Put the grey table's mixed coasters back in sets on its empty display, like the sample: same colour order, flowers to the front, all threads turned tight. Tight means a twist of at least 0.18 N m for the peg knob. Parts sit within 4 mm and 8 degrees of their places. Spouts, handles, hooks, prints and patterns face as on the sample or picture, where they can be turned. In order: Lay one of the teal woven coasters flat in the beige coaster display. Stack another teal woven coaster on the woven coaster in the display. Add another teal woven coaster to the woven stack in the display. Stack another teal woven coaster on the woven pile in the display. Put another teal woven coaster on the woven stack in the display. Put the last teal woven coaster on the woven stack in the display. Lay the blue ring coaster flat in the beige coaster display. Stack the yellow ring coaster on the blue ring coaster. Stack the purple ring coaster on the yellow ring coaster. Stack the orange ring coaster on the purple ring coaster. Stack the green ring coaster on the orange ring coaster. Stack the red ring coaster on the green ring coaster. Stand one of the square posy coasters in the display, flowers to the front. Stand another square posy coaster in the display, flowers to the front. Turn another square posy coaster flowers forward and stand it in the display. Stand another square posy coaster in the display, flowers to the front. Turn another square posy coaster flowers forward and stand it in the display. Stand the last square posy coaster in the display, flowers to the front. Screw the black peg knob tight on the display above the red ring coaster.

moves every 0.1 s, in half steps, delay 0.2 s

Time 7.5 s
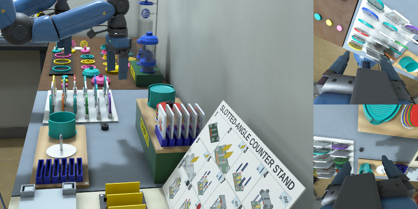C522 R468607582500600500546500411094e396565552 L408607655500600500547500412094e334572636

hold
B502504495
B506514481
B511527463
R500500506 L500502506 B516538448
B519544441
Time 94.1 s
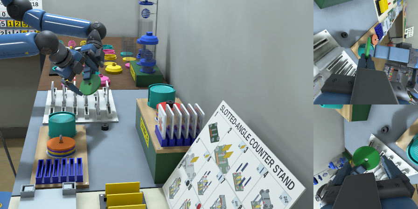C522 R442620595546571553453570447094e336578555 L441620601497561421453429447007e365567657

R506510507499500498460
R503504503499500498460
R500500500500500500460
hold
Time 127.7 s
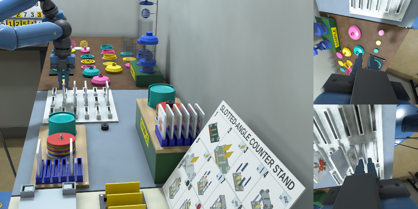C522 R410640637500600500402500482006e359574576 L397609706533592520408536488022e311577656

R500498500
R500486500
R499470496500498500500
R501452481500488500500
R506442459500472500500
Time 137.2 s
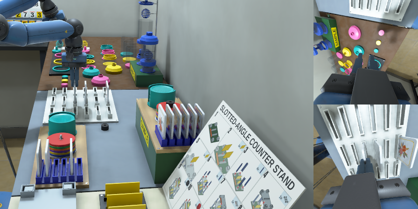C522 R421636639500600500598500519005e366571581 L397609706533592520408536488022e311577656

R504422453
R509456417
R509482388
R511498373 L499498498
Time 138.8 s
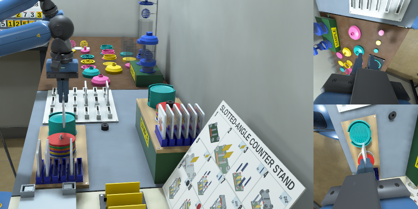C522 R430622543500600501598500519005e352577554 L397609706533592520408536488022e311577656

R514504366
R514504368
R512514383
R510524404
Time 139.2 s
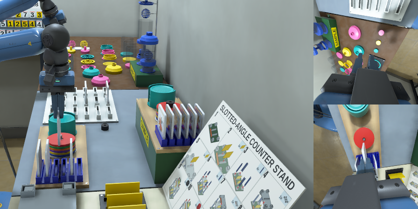C522 R432623515500600501598500519005e360576547 L397609706533592520408536488022e311577656

R505532443
R503534479
R501528496
R500516500499500498500
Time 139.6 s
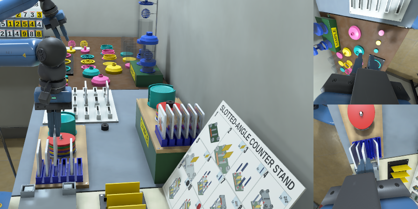C522 R433629501499600500598501519005e365574542 L397609706533592520408536488022e311577656

R500506500
R500502500
hold
hold
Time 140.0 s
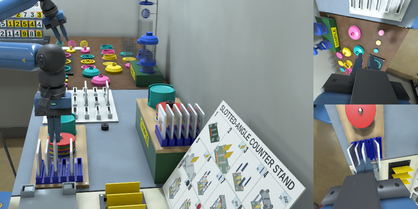C522 R433631501500600500598500519005e364574542 L397609706533592520408536488022e311577656

R500502500
R500506500
R498512501
R498518501
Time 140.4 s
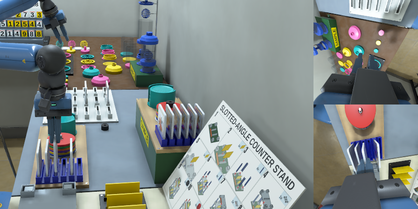C522 R433632501500600500598500519005e364574542 L397609706533592520408536488022e311577656

R498522501
R500520500
R500516500
R500510500500500500510
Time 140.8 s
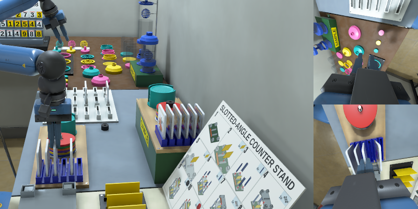C522 R433637501500600500598500519005e364574542 L397609706533592520408536488022e311577656

R500504500500500500506
hold
hold
hold
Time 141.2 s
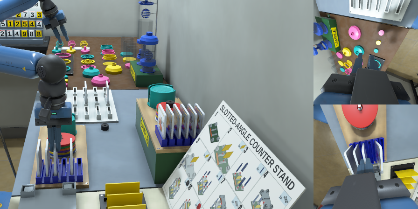C522 R433638501500600500598500519011e365574542 L397609706533592520408536488022e311577656

hold
R500496500
R500484500
R499468504
R499456521
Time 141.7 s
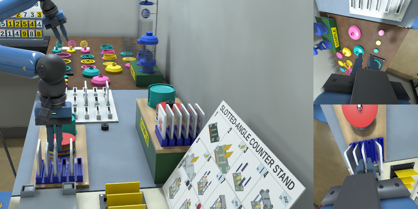C522 R433637501500600500598500519011e365574542 L397609706533592520408536488022e311577656

R497450544500500500511
R497466582
R499488612
R499500627
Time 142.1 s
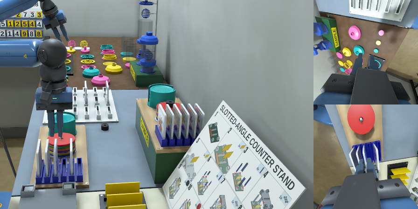C522 R433628511500600500598500519018e361575546 L397609706533592520408536488022e311577656

R498502633
R498504633
R498504631
R498504633
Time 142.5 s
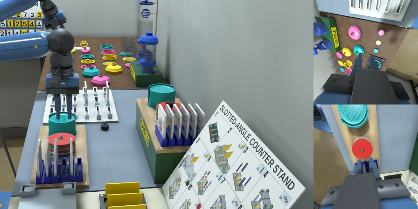C522 R433628540500600499598500519022e354577554 L397609706533592520408536488022e311577656

R498504633
R498502633
R498502633
R498504633
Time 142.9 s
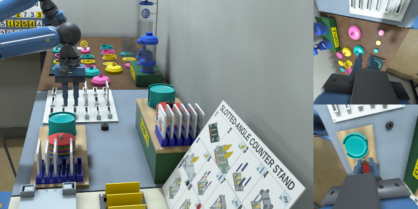C522 R433628568500600499598500519022e354577558 L397609706533592520408536488022e311577656

R499504635
R498502633
R500502632
R501502634
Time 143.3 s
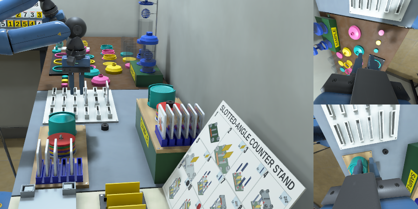C522 R432629597500600499598500519022e360576564 L397609706533592520408536488022e311577656

R501502634
R500502632
R498504623
R499512596
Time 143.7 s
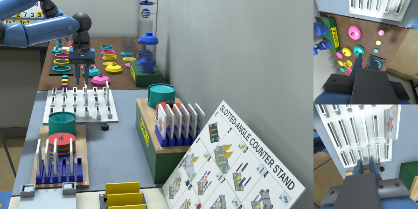C522 R432630626500600499598500519022e369571577 L397609706533592520408536488022e311577656

R500520562
R501520529
R500514508
R499508498
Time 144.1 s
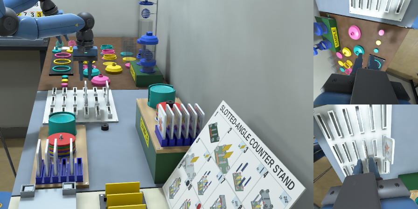C522 R432633641500600499598500519022e374566587 L397609706533592520408536488022e311577656

hold
hold
hold
R500506500
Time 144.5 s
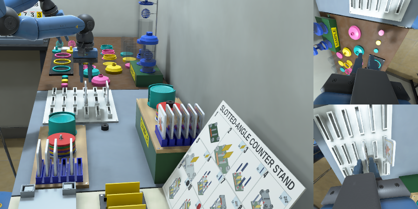C522 R432634641500600500598500519022e374566586 L397609706533592520408536488022e311577656

R500514500
R500520500
R500526500
R500522500
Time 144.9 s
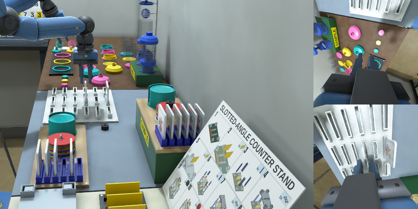C522 R432637641500600500598500519022e374566587 L397609706533592520408536488022e311577656

R500512500500500500478
R500504500
hold
hold
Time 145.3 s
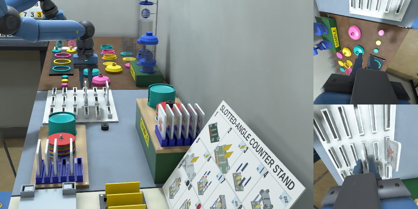C522 R432640641500600500598500519022e375566587 L397609706533592520408536488022e311577656

hold
hold
hold
hold
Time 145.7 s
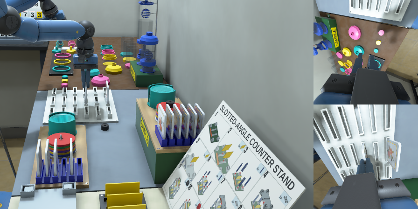C522 R432640641500600500598500519005e375566587 L397609706533592520408536488022e311577656

R500498500
R500486500
R499470496500502500500
R501452481500512500500
R501442458500526500500
R503452425501548502500
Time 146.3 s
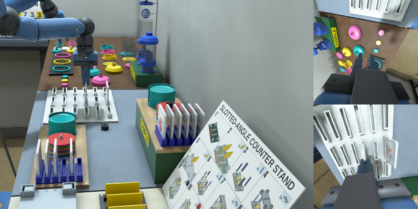C522 R432634639500600500599500515005e373567585 L397609706533592520408536488022e311577656

R505470393501568502500
R506480376498580501500
R508484374498582501500
R508484374498582501500
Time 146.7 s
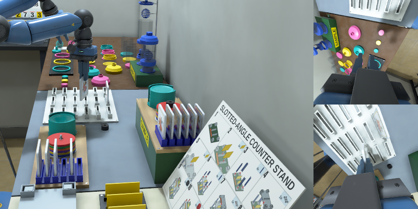C522 R433626618500600500595500469005e367573573 L397609706533592520408536488022e311577656

R506484374498582501500
R505486372498584501500
R505486372498584501500
R507484372498582501500
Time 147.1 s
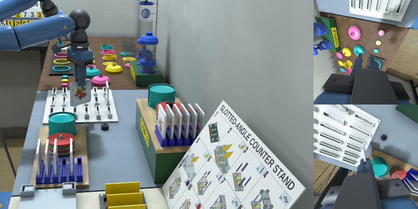C522 R434623591500600500558500419005e360576563 L397609706533592520408536488022e311577656

R507484372498584501500
R507486372498584501500
R508486374498582501500
R509484371498584501500
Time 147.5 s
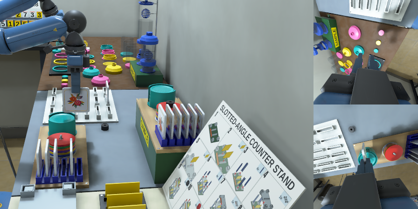C522 R436619563500600500500500400005e358577557 L397609706533592520408536488022e311577656

R509484371498584501500
R507484372498584501500
R507484372498584501500
R509484371498582501500
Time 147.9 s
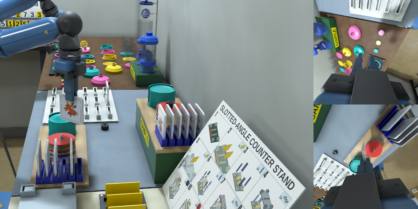C522 R437616536500600500441500420005e361576552 L397609706533592520408536488022e311577656

R508488374498580501500
R506506391498570499500
R506530414499556498500
R503556448500534500500
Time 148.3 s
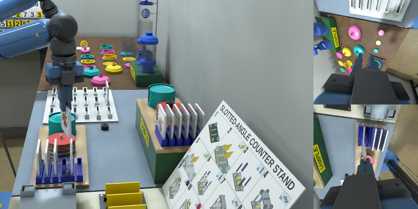C522 R438614509500600500406500465005e368573543 L397609706533592520408536488022e311577656

R502572477498516501500
R500564494
R500546500
R501526502
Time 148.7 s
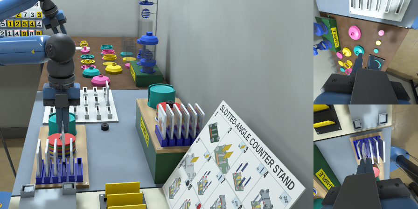C522 R439628502499600500402499482005e369572541 L397609706533592520408536488022e311577656

R500514500
hold
hold
hold
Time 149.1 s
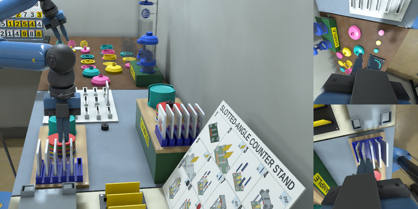C522 R439632502500600500402500481005e369572541 L397609706533592520408536488022e311577656

hold
R498502501
R496506501
R496512501
R498518501
R500522500
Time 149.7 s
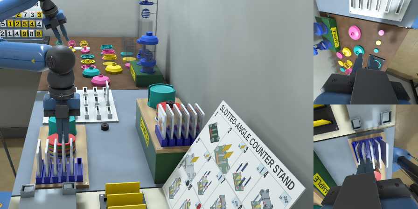C522 R439633502500600500402500481005e369573541 L397609706533592520408536488022e311577656

R500522500
R500516500
R500508500500500500510
R500504500500500500506
